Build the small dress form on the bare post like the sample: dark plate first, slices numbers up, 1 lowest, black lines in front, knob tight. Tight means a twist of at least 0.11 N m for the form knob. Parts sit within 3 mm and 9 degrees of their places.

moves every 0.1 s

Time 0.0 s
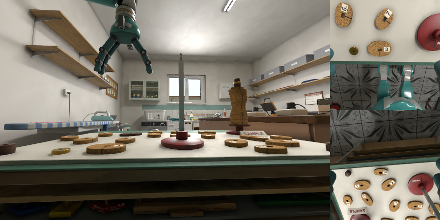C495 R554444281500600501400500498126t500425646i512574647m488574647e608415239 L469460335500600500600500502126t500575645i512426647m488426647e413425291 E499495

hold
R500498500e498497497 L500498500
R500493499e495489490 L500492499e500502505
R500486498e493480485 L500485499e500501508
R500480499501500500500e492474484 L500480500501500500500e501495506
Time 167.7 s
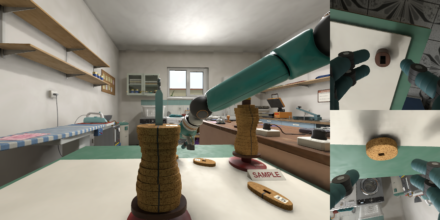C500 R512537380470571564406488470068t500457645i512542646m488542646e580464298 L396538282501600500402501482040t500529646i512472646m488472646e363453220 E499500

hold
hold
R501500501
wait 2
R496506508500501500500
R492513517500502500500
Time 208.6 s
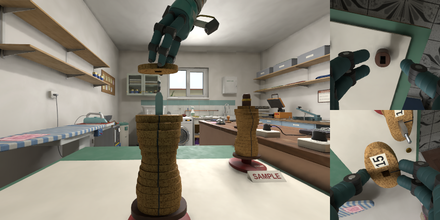C500 R497470317454589497484489402036t500472646i512525647m488524647e588439287 L396539282501600500402501483040t500529646i512472646m488472646e363453221 E499500

hold
hold
R501503486
R502507474e515497491
R503511472500501501500i500493498
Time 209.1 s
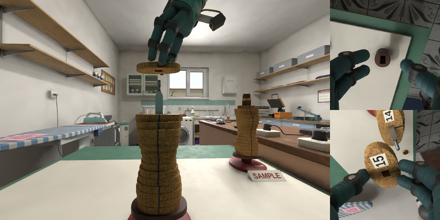C500 R498472312454589498484489402036t500472646i512525647m488524647e591438285 L396539282501600500402501482040t500529646i512472646m488472646e363453221 E499500

R502514477
R501513487
R500513495
R500514499
R500516500
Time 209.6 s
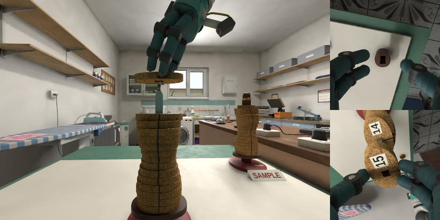C500 R498480305454589498484489402035t500472646i512525647m488524647e595440284 L396539282501600500402501483040t500529646i512472646m488472646e363453221 E499500

R500517500
R500519500e504506501
R501521500e503506501
R500522500e503507502
R500522499e502509503
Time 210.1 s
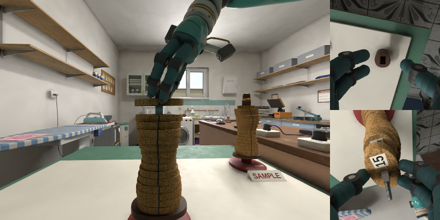C500 R498491305454589498483489402035t500472646i512525647m488523646e596444285 L396539282501600500402501483040t500529646i512472646m488472646e363453221 E499500

R500516499e502505501
R500510499
R500503499
hold
Rt500508498i500492498m500495499
Rt500506499i500494498m500496499
Rt500502500i500498500m500499500
Rt500499500i500501500m500501500
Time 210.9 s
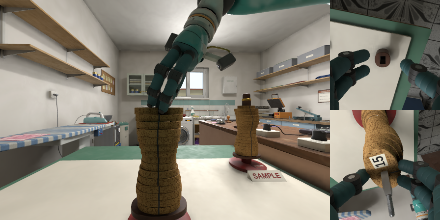C500 R498494305453588498483489402036t500471646i512525647m488523646e597446286 L396539282501600500402501482040t500529646i512472646m488472646e363453221 E499500

R500501500t500498500i500502500m500503500
Rt500497500i500504500m500504500
Rt500496500i500505500m500505500
R500500500t500495500i500507500m500508500
Rt500498500
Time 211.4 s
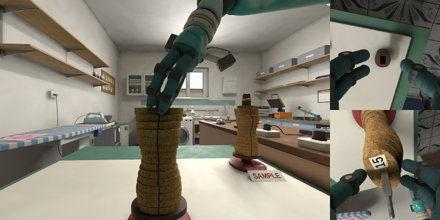C500 R498495305454589498483489402047t500466646i512530647m488529646e597446286 L396539282501600500402501483040t500529646i512472646m488472646e363453221 E499500

hold
Ri500501500
hold
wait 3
R502498500
R509492500
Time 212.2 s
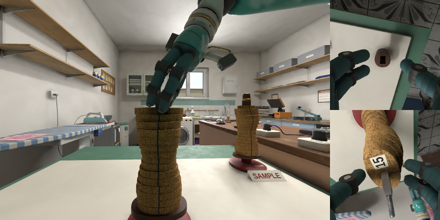C500 R499494305454589498483489402051t500466646i512533647m488533646e597446285 L396539282501600500402501482040t500529646i512472646m488472646e363453221 E499500

R519485500t500501499
R530482500t500505499i500497500m500497500
R537485499500499498500t500502500i500498500m500498500
R536506493501498494500t500503500i500497500m500498500
R531529486502496491500t500499500i500499500e517503487
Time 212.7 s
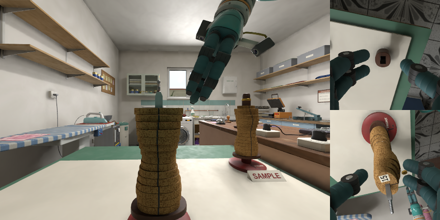C500 R516492303459591499485492402045t500469645i512531647m488531646e608445277 L396539282501600500402502483040t500529646i512472646m488472646e363453221 E499500

R528541483502496490500e513505490
R527543483502496489500e511508493
R527544483501496488500e509509496
R527543483501496488500e506510498
R527542484501496489500e507509497
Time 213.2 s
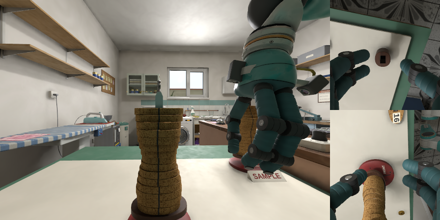C500 R530513295477597499491497401046t500468645i512531647m488531646e614450273 L396539282501600501402502483040t500529646i512472646m488472646e363453221 E499500

R527544483500495489500
R527543483501495489500
R526542483501496489500
R522535486500497491500
R516525490500497493500
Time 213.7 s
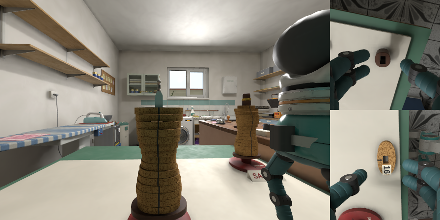C500 R546538286498600498498498400046t500468645i512531647m488531646e617457274 L396539282501600500402501483040t500529646i512472646m488472646e363453221 E499500

R508514495
R502504498
hold
hold
hold
hold
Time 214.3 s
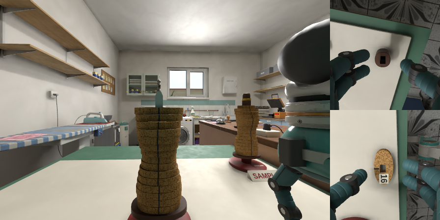C500 R547540285500600499499499400046t500468645i512531647m488531646e617459274 L396539282501600500402501482040t500529646i512472646m488472646e363453221 E499500

R496513503500502500500
R493524504500504500500e490512513
R495524503500504500500e491511511
R498516502
R500509500
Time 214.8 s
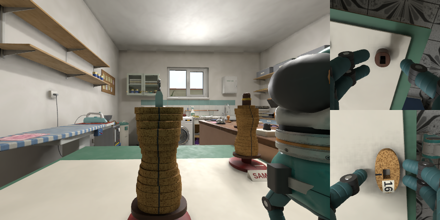C500 R545549286500600498495498400046t500468645i512531647m488531646e614463278 L396539282501600500402501483040t500529646i512472646m488472646e363453221 E499500

hold
hold
Rt500504500i500495500m500496500
Rt500512500i500488500m500488500
Rt500512500i500488500m500488500
Rt500505500i500499500m500496500
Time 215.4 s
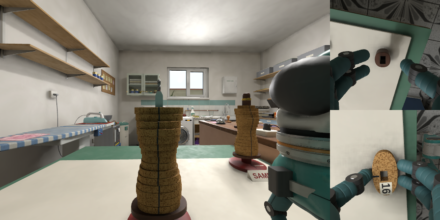C500 R545550286500600499495499400030t500476646i512523647m488523647e614464278 L396539282501600500402501482040t500529646i512472646m488472646e363453221 E499500

Rt500503499i500498499m500498499
Rt500506497i500495498m500496498
Rt500508497i500492498m500494498
hold
Rt500508498i500492498m500493498
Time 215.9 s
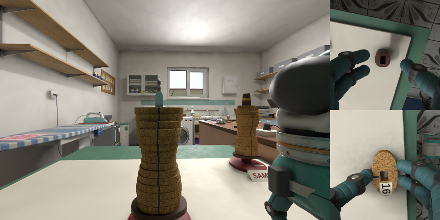C500 R545550286500600499495499400029t500477645i512522647m488523646e614464278 L396539282501600500402501483040t500529646i512472646m488472646e363453221 E499500

Ri500493498
hold
R500499500
R500493500
R499484501500501500500
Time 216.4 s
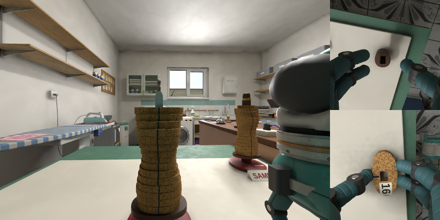C500 R545548286500600499495499400029t500476645i512522647m488523646e614463278 L396539282501600500402501483040t500529646i512472646m488472646e363453221 E499500

R498472502500507499500
R495462503500515499500
R493456505500524499500
R491454506501530499500
R489455507501533499500e493474499
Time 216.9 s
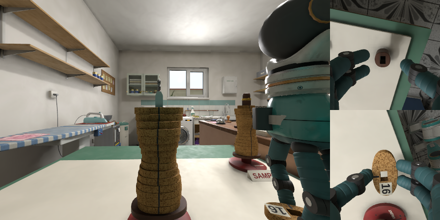C500 R542528288500600499462500408029t500476645i512522647m488523646e613453276 L396539282501600500402501482040t500529646i512472646m488472646e363453221 E499500

R487456508500533500500e489475499
R486459509500533500500e488476500
R487462509500533499500e487480502
R486463509501533499500e485482503
R484464510501533500500e484480502
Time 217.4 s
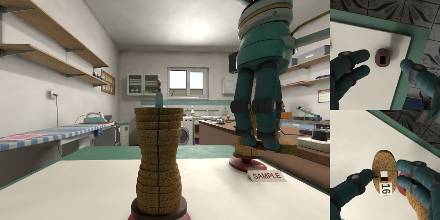C500 R534505292500600500415500448029t500476645i512522647m488523646e607440276 L396539282501600500402501482040t500529646i512472646m488472646e363453221 E499500

R484468510500533500500
R484469511501533499500
R482471511501533499500
R481473512501533500500
R481475512501533500500e480482501
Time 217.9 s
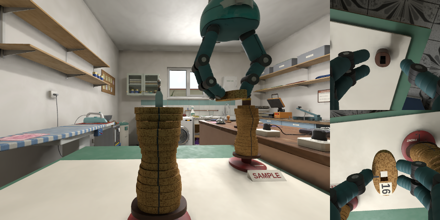C500 R526489297500600500400500502029t500476645i512522647m488523646e596431278 L396539282501600500402501483040t500529646i512472646m488472646e363453221 E499500

R481477512501533500500e478481500
R480479513501533500500
R479482514501533500500
R478484514501533500500
R477485514502533500500e473486500
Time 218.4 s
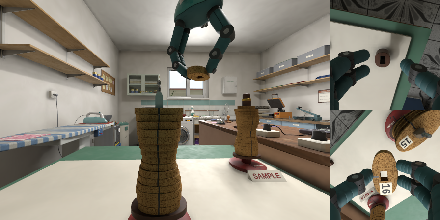C500 R514477305500600500424500565029t500476645i512522647m488523646e583423279 L396539282501600500402501482040t500529646i512472646m488472646e363453221 E499500

R476487514502533500500e471486499
R475489514502533500500e471490500
R475492515501533501500e470493501
R476494516501532501500
R479495513501527500500
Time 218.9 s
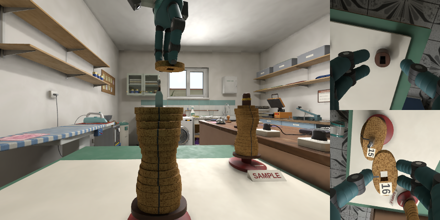C500 R500471313500600501477499597029t500476645i512522647m488523646e566418280 L396539282501600500402501482040t500529646i512472646m488472646e363453221 E499500

R484497510501521500500
R491499505501512500500
hold
R500500500
hold
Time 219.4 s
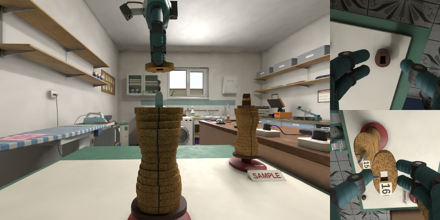C500 R496470316500600501497499600029t500476645i512522647m488523646e560418280 L396539282501600500402501483040t500529646i512472646m488472646e363453221 E499500

R500500498
R501503488
R502507478
R502511475500500501500e512493493
R502515479
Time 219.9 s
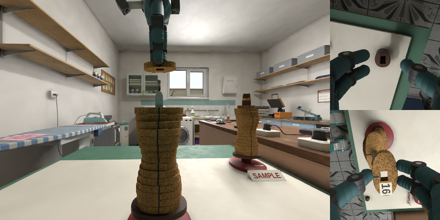C500 R496473308500600501497499600029t500476645i512522647m488523646e564416278 L396539282501600500402501483040t500529646i512472646m488472646e363453221 E499500

R501515488
R500514496
R500512499
R501513499
R501515500
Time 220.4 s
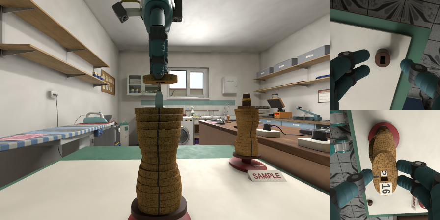C500 R496480305500600501497499600029t500476645i512522647m488523646e566417279 L396539282501600500402501483040t500529646i512472646m488472646e363453221 E499500

R500518500
R500519500
R500518500
R501516500e498502502
R501514500
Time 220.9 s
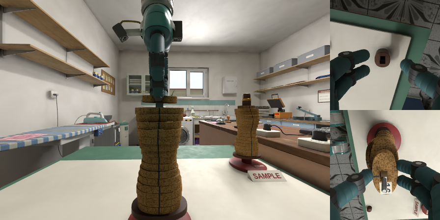C500 R496491305499600501497499600029t500476645i512522646m488523646e566420281 L396539282501600500402501483040t500529646i512472646m488472646e363453221 E499500

R501509500
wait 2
Rt500504499i500497499m500497500
Rt500499500i500499500m500499500
Rt500498500i500501500m500501500
Rt500497500i500503500m500503500
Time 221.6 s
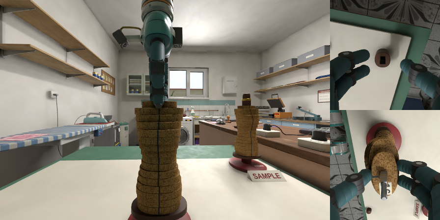C500 R496493305500600501497499600031t500475645i512523647m488523646e566420282 L396539282501600500402501483040t500529646i512472646m488472646e363453221 E499500

Rt500497500i500504500m500504500
Rt500496500i500506500m500505500
hold
hold
Rt500499500
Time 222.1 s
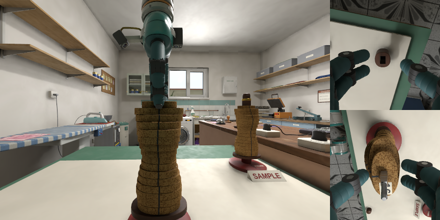C500 R496493305500600501497499600042t500470645i512529647m488529646e566420282 L396539282501600500402501483040t500529646i512472646m488472646e363453221 E499500

Rm500501500
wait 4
R500492500
R500479500
R501465500t500502500i500498500m500499500
R502454501500499500500t500505499i500496499m500496499
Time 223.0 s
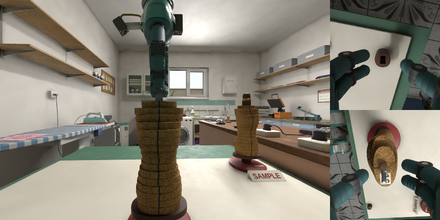C500 R496484305500600501497499600042t500470645i512529647m488529646e566418280 L396539282501600500402501483040t500529646i512472646m488472646e363453221 E499500

R511467503500491500500t500501500i500499500m500499500e511500498
R529497507500479499500t500504499i500496499m500497499e528514506
R543522510499471499500t500499501i500500501m500500501e540522508
R548531508499467500500e545524504
R548534504499466500500e546525500
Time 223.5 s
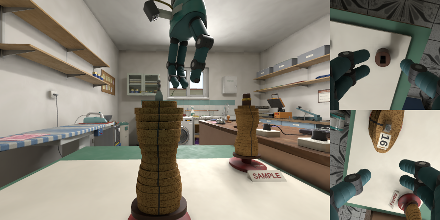C500 R513484309499600501458498591038t500472646i512527647m488527647e582425281 L396539282501600500402501483040t500529646i512472646m488472646e363453221 E499500

R548535500499466500500t500499500i500501500e545526496
R548535497499465500500e545524490
R548536494499465500500e543524486
R548536491499466500500e541523482
R547536487499467500500
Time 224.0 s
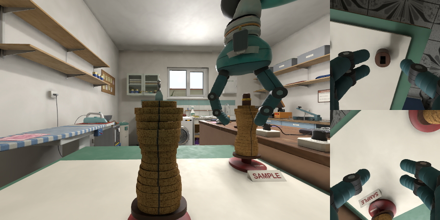C500 R537501307499600501415498552039t500471646i512528647m488527647e607438274 L396539282501600500402502482040t500529646i512472646m488472646e363453221 E499500

R546535484499468500500
R545536482499468500500
R544535479499469500500
R542535477499470500500
R542535475500470501500
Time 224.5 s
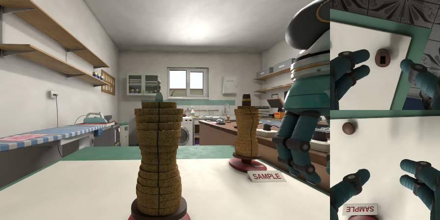C500 R564524296499600500401499490039t500471646i512528647m488527647e626450257 L396540282501600500402502482040t500529646i512472646m488472646e363453221 E499500

R541535473500470501500
R536531474500474500500
R529525477499479500500
R519516485499486500500
R508507494500494500500
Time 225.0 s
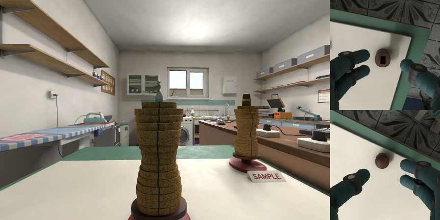C500 R581538284499600499413498450039t500471646i512528647m488527647e635454238 L396539282501600500402502483040t500529646i512472646m488472646e363453221 E499500

R502501499
hold
hold
hold
L500508504500497500500
L500517508500494500500
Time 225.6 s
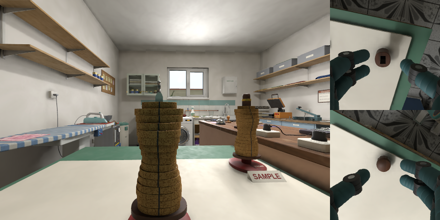C500 R583539284499600499415499448039t500471646i512528647m488527647e635454238 L396540282501600500402501482040t500529646i512472646m488472646e363453222 E499500

L500521507500495500500
L500519503500497500500
L500514500
L500509500
L500505500
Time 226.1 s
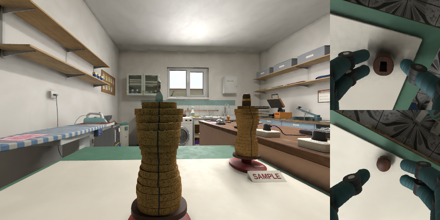C500 R583539284499600499415499448039t500471646i512528647m488527647e635454238 L396550285501600500403502476040t500529646i512472646m488472646e363454228 E499500

hold
hold
Lt500495500i500504500m500504500
Lt500488500i500511500m500512500
Lt500488500i500511500
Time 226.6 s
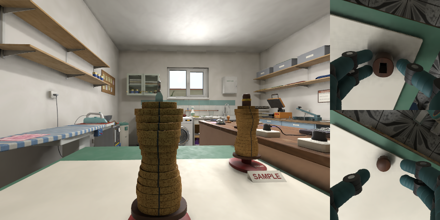C500 R583539284499600499415499448039t500471646i512528647m488527647e635454238 L396550285501600500403501476026t500521646i512478646m488479647e363454228 E499500

Lt500494500i500511500m500510500
Lt500500499i500505500m500499500
Lt500496498i500500499m500502499
Lt500491497i500501499m500504498
Lm500505498
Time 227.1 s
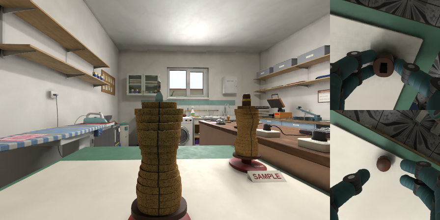C500 R583539284499600499415499448039t500471646i512528647m488527647e635454238 L396550285501600500403501476021t500518645i512481647m488480647e363454228 E499500

Li500504498m500506498
Li500505498
hold
Lm500507498
hold
L500499500t500493498
L500493500
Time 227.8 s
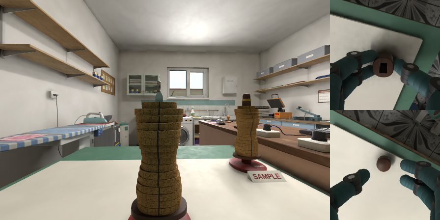C500 R583539284499600499415499448039t500471646i512528647m488527647e635454238 L396550284501600500403501476020t500518645i512482646m488480647e363454228 E499500

L502486501500499500500
L510476502500496500500
L520469504500492500500i500505499
L531466507500488501500t500492498m500508498
L541466509500485501500t500491497i500506498
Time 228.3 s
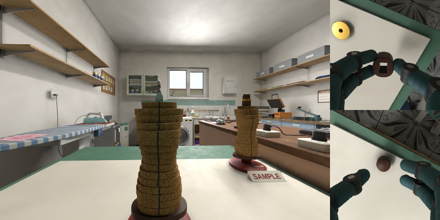C500 R583539284499600499415499448039t500471646i512528647m488527647e635454238 L407534287501600501408501462020t500518646i512482646m488481647e364453228 E499500

L545467509500483500500
L545467509499482500500
L545467509499482500500
L546467509500482500500e518483536
L545467509500482500500
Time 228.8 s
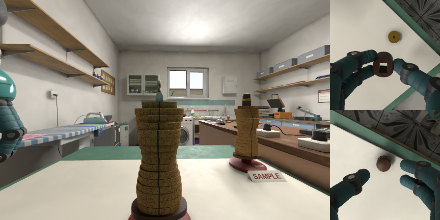C500 R583539284499600499415499448039t500471646i512528647m488527647e635453238 L432516291501600501425501434020t500518646i512482646m488481647e370447247 E499500

L545466509500482500500
L545467510500482500500
L545467510500482500500
L545467509500482500500
L546467509501483500500e538475524
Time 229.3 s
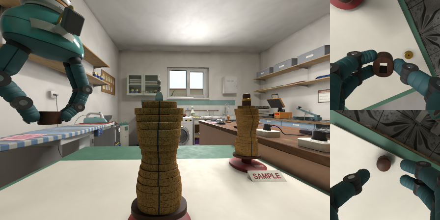C500 R583539284499600499415499448039t500471646i512528647m488527647e635453238 L457497296500600501452501412020t500518646i512482646m488481647e387436265 E499500

L546467509501483500500
L545466509500482500500
L545467510500482500500
L546467510501482500500
L546467509501483500500e546478507
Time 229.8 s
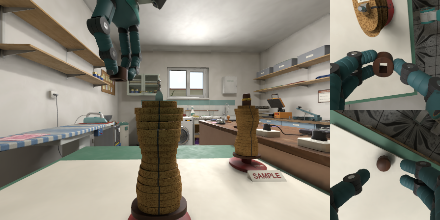C500 R583539284499600499415499448039t500471646i512528647m488527647e635453238 L480480301500600501480501402020t500518646i512482646m488481647e410424275 E499500

L544468508501483500500e545480503
L536473507501486500500e538485501
L527480506500490499500
L515488503500494499500
hold
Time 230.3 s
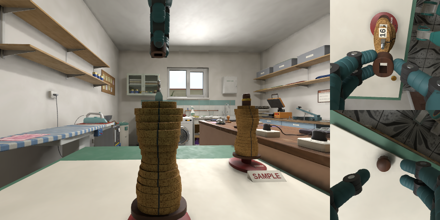C500 R583539284499600499415499448039t500471646i512528647m488527647e635453238 L498467304500600501503501400020t500518646i512482646m488481647e429417276 E499500

hold
hold
L501510501
L502519502
L502522502500501500500
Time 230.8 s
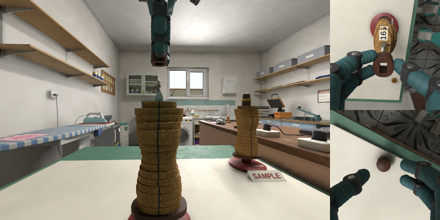C500 R583539284499600499415499448039t500471646i512528647m488527647e635454238 L498473304500600501503501400020t500518646i512482646m488481647e429418277 E499500

L501520501
L500516500
L500512500
L500512500
L500515500e500502501
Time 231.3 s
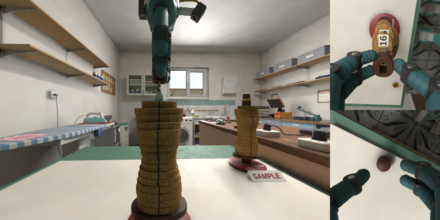C500 R583539284499600499415499448039t500471646i512528647m488527647e635453238 L498481305500600501502501400020t500518646i512482646m488481647e428422280 E499500

L500516500
L500515499
L500515500
L500514500
L500508499
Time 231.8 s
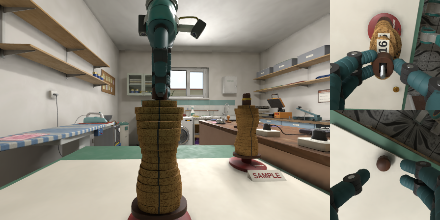C500 R583538284499600499415499448039t500471646i512528647m488527647e635453238 L498488305500600501502501400020t500518646i512482646m488481647e428423281 E499500

hold
L501501500
hold
hold
L501501500
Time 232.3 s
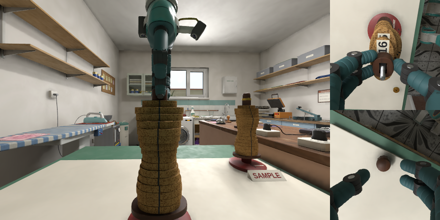C500 R583538284499600499415499448039t500471646i512528647m488527647e635453238 L498489305500600501502501400020t500518646i512482646m488481647e428424281 E499500

L501503500t500492497m500509497
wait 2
Lt500494498i500504499m500506498
Lt500498500i500501500m500502500
Lt500501500i500499500m500499500
R500500500 Lt500502500i500498500m500498500
